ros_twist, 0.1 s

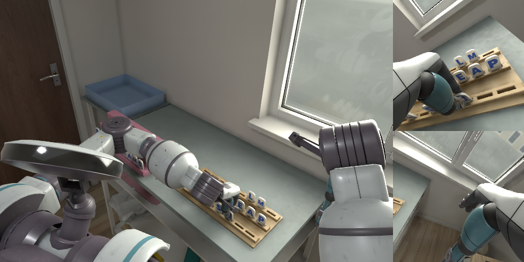R 379 -579 1247, 1 0 -100, 87 -50 1, 119, tips 21 -14 152, 30 130 154, 6 130 155. L 591 -269 882, 10 -1 -100, -98 14 -10, 0, tips 21 -44 153, 25 -68 156, 9 -55 92. Camera -183 -473 1738, 77 34 -53, 41 -91 1

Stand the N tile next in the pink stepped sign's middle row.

right_twist: {linear: {x: 0.000, y: 0.000, z: 0.000}, angular: {x: 0.00, y: 0.00, z: 0.00}}
right_gripper: {position: 0.119}
right_thumb: {thumb_x: 0.000, thumb_y: 0.000, thumb_z: 0.000}
right_index: {index_x: 0.000, index_y: 0.000, index_z: 0.000}
right_middle: {middle_x: 0.000, middle_y: 0.000, middle_z: 0.000}
left_twist: {linear: {x: 0.000, y: 0.001, z: 0.147}, angular: {x: 0.00, y: 0.00, z: 0.00}}
left_gripper: {position: 0.000}
left_thumb: {thumb_x: 0.007, thumb_y: -0.058, thumb_z: -0.020}
left_index: {index_x: 0.010, index_y: 0.050, index_z: -0.024}
left_middle: {middle_x: 0.000, middle_y: 0.005, middle_z: -0.015}
